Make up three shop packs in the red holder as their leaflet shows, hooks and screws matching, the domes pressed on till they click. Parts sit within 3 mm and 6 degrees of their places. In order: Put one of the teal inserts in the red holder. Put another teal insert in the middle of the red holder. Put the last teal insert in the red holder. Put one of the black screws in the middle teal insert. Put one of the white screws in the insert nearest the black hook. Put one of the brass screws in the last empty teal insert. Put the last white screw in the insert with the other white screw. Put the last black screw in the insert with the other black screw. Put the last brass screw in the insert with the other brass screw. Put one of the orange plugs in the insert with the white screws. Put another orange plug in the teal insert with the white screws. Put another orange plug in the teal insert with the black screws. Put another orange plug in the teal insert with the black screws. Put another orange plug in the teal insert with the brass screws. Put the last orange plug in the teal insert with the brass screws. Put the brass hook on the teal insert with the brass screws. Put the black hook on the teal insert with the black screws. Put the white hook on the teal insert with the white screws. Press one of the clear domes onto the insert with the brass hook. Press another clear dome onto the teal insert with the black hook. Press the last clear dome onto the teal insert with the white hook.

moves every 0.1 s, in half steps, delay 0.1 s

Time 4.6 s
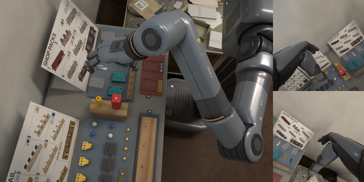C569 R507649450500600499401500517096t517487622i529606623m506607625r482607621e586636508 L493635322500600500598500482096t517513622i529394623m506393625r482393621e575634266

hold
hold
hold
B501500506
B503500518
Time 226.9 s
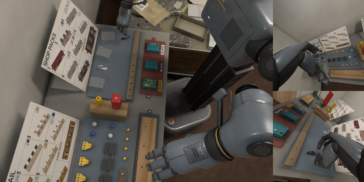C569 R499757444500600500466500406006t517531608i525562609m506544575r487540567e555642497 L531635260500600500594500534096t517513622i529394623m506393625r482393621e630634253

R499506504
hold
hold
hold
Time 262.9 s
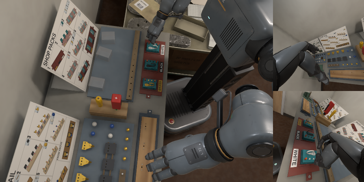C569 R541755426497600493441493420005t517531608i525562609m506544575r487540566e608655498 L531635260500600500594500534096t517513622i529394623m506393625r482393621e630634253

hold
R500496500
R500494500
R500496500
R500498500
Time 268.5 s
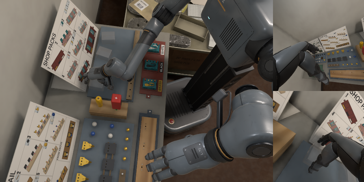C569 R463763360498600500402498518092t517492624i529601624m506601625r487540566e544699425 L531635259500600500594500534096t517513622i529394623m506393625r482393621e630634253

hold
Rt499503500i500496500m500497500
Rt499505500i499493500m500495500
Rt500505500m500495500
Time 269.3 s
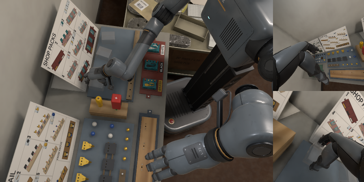C569 R463763360498600500402498518076t517499624i528591624m506592625r487540566e544699425 L531635259500600500594500534096t517513622i529394623m506393625r482393621e630634253

Rm500495500
Rt500507501i500495501m500498500
Rt501524500i499488500m500492499r500500498
Rt502538497i499482499m500486498r500500497
Rt502541496i498480499m500483497
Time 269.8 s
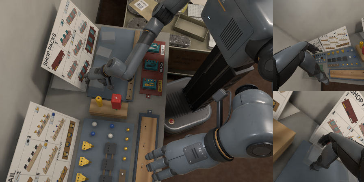C569 R463763360498600500402498518072t516501624i527590624m506590625r487540565e544699425 L531635260500600500594500534096t517513622i529394623m506393625r482393621e630634253

Ri498479499m500482497r500500497
Rt503539495r500500497
Rt504539495
Rr500500497
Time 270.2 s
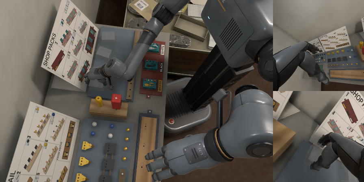C569 R463763360498600500402498518071t515501624i527589625m506590624r487540561e544699425 L531635259500600500594500534096t517513622i529394623m506393625r482393621e630634253

hold
R502498501
R508486501t505539496r500501498
R521476501
R552474503500498500500
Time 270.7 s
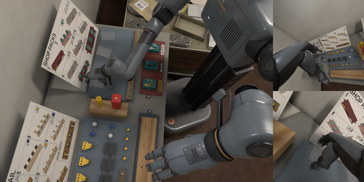C569 R464761360498600500402498518071t516501624i527589625m506590624r487541558e546700427 L531635259500600500594500534096t517513622i529394623m506393625r482393621e630634253

R584476504r500501499
R601478504500498500500e552524543
R603480504500496500500e551518540
R603480504e555516536
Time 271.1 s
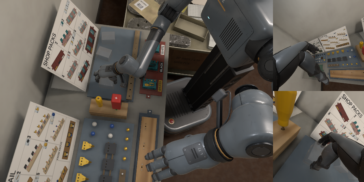C569 R482756361497600500401497516071t516501624i527589625m506590624r487542557e557704436 L531635260500600500594500534096t517513622i529394623m506393625r482393621e630634253

R604480502501496498500e555514531
R604480502e553512528
R606480503e552508526
R606478503501498498500
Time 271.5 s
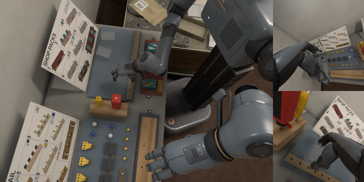C569 R505751362498600499401498514071t516501624i527589625m506590624r487542557e569707443 L531635259500600500594500534096t517513622i529394623m506393625r482393621e630634253

R605478505501496498500
R603480504
R595488503502496501500
R568514502e527498514
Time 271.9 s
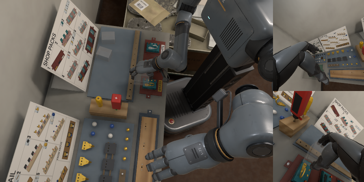C569 R527746363498600499401498512071t516501624i527589625m506590624r487542557e580707447 L531635260500600500594500534096t517513622i529394623m506393625r482393621e630634253

R540542502e513498511
R517548500e507500505
R504540500499500497500e502500501
R500526500
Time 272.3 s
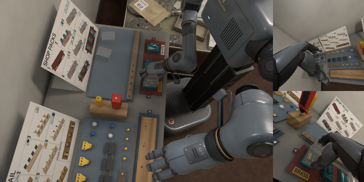C569 R535754363497600500401497511071t516501624i527589625m506590624r487542557e582707449 L531635260500600500594500534096t517513622i529394623m506393625r482393621e630634253

R500512500
R500504500
hold
hold
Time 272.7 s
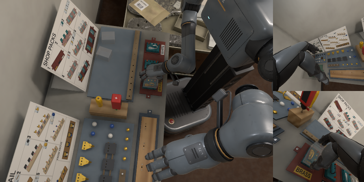C569 R535756363498600499401498511071t516501624i527589625m506590624r487542557e582707449 L531635259500600500594500534096t517513622i529394623m506393625r482393621e630634253

R500500500
hold
Rt505539496r500501499
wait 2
R499502502
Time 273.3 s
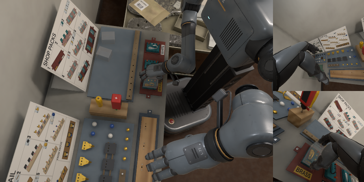C569 R535756363498600499401498511071t517501624i527589625m506589624r486543556e582707449 L531635259500600500594500534096t517513622i529394623m506393625r482393621e630634253

R497504501497502501500
R497504501
R499504502
R501508503
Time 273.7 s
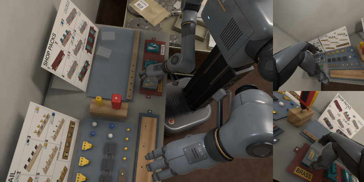C569 R535757363497600498401498512071t518501624i527589625m506589624r486543556e582707449 L531635260500600500594500534096t517513622i529394623m506393625r482393621e630634253

R500510500
R500510500
R500508500
hold
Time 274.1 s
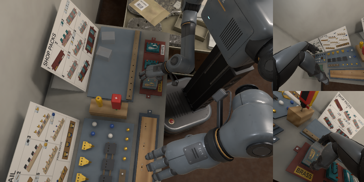C569 R535759363498600499401498512071t518501624i527589625m506589624r486543556e582707449 L531635260500600500594500534096t517513622i529394623m506393625r482393621e630634253

hold
hold
R500504500
R500510500t503539496
R500514500
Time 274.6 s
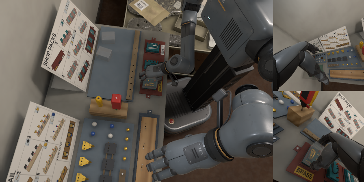C569 R535760363497600498401498512071t517501624i527589625m506589624r486543556e582707449 L531635260500600500594500534096t517513622i529394623m506393625r482393621e630634253

R500518500
R500524500
R499526502t502540496
R502524501
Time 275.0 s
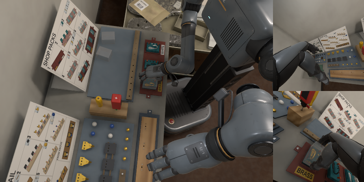C569 R535760363497600498401497512071t516501624i527589625m506589624r486543556e582707449 L532634260500600500594500534096t517513622i529394623m506393625r482393621e630634253

hold
hold
R502518501
R502512501
R502508501
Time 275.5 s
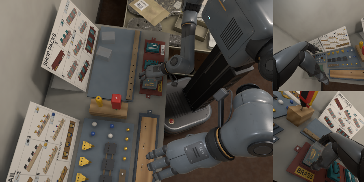C569 R535760363497600498401498513071t515501624i527589625m506590624r486543556e583707449 L531635260500600500594500534096t517513622i529394623m506393625r482393621e630634253

R502504501t502530499i499484500m500486499
Rt501510501i500495500m500495500
Rt500499500i500501500m500501500
Rt500499500i500501500m500501500
Rt500499500i500502500m500502500
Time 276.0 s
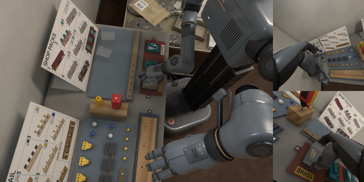C569 R535760363497600498401498513075t516499624i528591624m506591624r486543556e583707449 L531635260500600500594500534096t517513622i529394623m506393625r482393621e630634253

Rt500498500i500502500m500502500
Rt500495500i501507500m500507500r500499502
Rt501492499i501507500m500509500r500499505
Rt501495500i501506500r500499505
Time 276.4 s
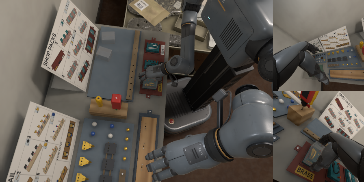C569 R535761363498600498401498512084t515495623i528596625m506596624r487542557e583707449 L531635259500600500594500534096t517513622i529394623m506393625r482393621e630634253

Ri500504500r500499505
Rr500499505
Rr500499505
R500498500
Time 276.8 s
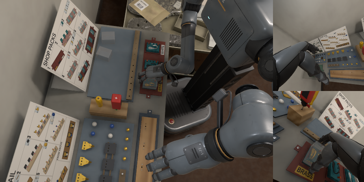C569 R535761363498600498401498512093t516492623i529602624m506601624r487541564e583707449 L531635259500600500594500534096t517513622i529394623m506393625r482393621e630634253

R500486500
R500474500
R500468500e495500502
R500468500e494500500
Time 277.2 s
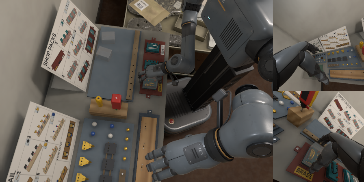C569 R535757363498600498401498512093t516492623i529602624m506601624r487540566e583707449 L531635260500600500594500534096t517513622i529394623m506393625r482393621e630634253

R500478500
R500488500
hold
R500498500
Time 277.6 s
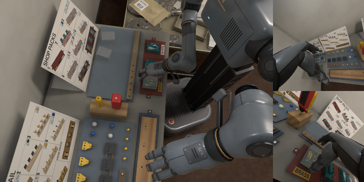C569 R535753363498600498401498512093t516492623i529602624m506601624r487540566e582707449 L531635260500600500594500534096t517513622i529394623m506393625r482393621e630634253

hold
hold
hold
R492488505t501501500i500499500
R480480514500502500500
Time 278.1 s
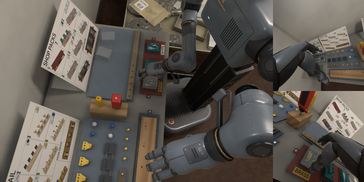C569 R534751364498600498401498512093t516492623i529601625m506601624r487540566e582707450 L531635259500600500594500534096t517513622i529394623m506393625r482393621e630634253

R451486533500504500500
R425498551500506500500
R414502560500508500500e472488530
R411502561502508501500e468486529
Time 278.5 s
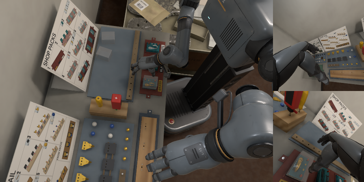C569 R520750373498600499401498517092t517493623i529601625m506601624r487540566e578705455 L531635259500600500594500534096t517513622i529394623m506393625r482393621e630634253

R411502561502510501500e471486526
R414504560500510500500e473486522
R412502559499508502500
R411502561499508502500
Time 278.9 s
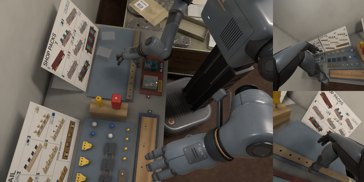C569 R500751387498600499403498523092t517493623i529601625m506601624r487540566e572702460 L531635259500600500594500534096t517513622i529394623m506393625r482393621e630634253

R410502563500508500500
R411502561502508501500
R414500558501508503500e463486512
R420502553499508502500e464486510
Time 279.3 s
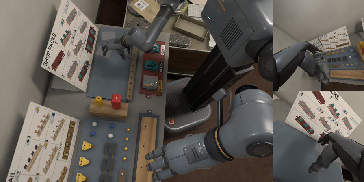C569 R478752402498600499405498530092t517493623i529601625m506601624r487540566e565699462 L531635260500600500594500534096t517513622i529394623m506393625r482393621e630634253

R436500545500506500500
R454500532500504500500
R473504520
R488504508501502503500
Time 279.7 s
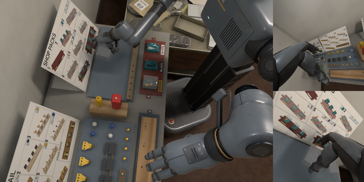C569 R470753408498600499405499532092t517493623i529601625m506601624r487540566e560697463 L531635260500600500594500534096t517513622i529394623m506393625r482393621e630634253

R499504502
hold
R500502500
hold
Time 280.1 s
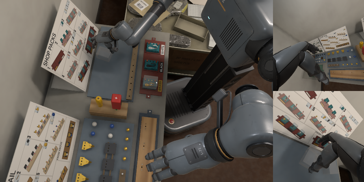C569 R469753408498600500406498533092t517493623i529601625m506601624r487540566e560698463 L531635259500600500594500534096t517513622i529394623m506393625r482393621e630634253

hold
hold
R500514500
R501528498
R501536498
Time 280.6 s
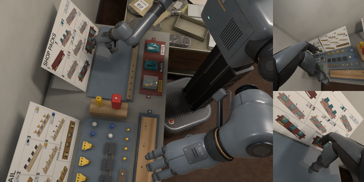C569 R469756408498600500406498533092t517493623i529601625m506601624r487540566e560698462 L531635260500600500594500534096t517513622i529394623m506393625r482393621e630634253

R500538500501500498500
R500530500
R500520500
R500510500
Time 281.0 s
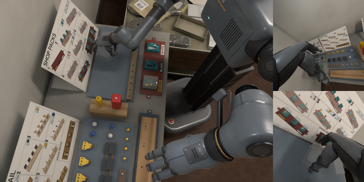C569 R469763408499600500406498533092t517493623i529601625m506601624r487540566e560699460 L531635259500600500594500534096t517513622i529394623m506393625r482393621e630634253

hold
hold
Rt500504500i500496500m500496500
Rt500506500i499494500m500494500
Rt500506500m500494500
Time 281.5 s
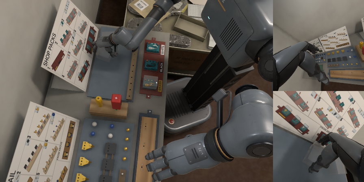C569 R469764407498600500405498533087t517495623i528598625m506599624r487540566e560699460 L531635260500600500594500534096t517513622i529394623m506393625r482393621e630634253

Rt500506500i499495500m500494500
Rt500506500i499494500m500494500
Rt500507500m500495500
Rt500503500i500499500m500499500
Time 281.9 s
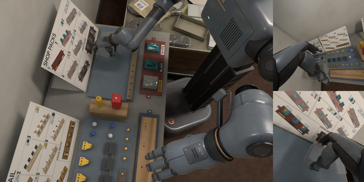C569 R469764407498600500405498533075t517501623i528592624m506592624r487540566e560699460 L531635260500600500594500534096t517513622i529394623m506393625r482393621e630634253

Rt500517501i500493501m500494500r500500499
Rt501531498i499486500m500487499r500500497
Rt502541495i498480500m500481498
Rt503539495r500500497
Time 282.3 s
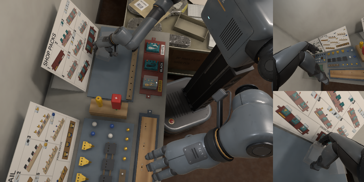C569 R469764408498600500405498533072t516503624i528592625m506592624r487541565e560699460 L531635260500600500594500534096t517513622i529394623m506393625r482393621e630634253

Rt504539494i498479499m500479497r500500497
hold
Rr500500497
hold
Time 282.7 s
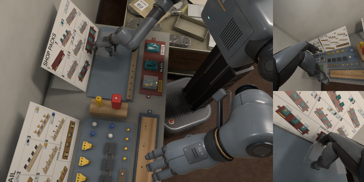C569 R469764408498600500405498533071t516504624i528591625m506592624r487541561e560699460 L531635260500600500594500534096t517513622i529394623m506393625r482393621e630634253

R502498501r500501497
R507488498
R518476496e509494516
R550474491500496500500t505540494r500501498
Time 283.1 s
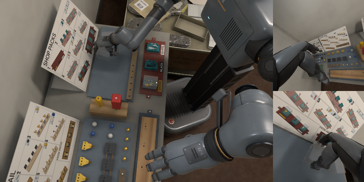C569 R471761407498600500406498533071t516504624i528591625m506592624r487542558e561699461 L531635259500600500594500534096t517513622i529394623m506393625r482393621e630634253

R583478484500492500500
R597478481500490500500
R599478480500490500500
R601480480500490500500e551492530
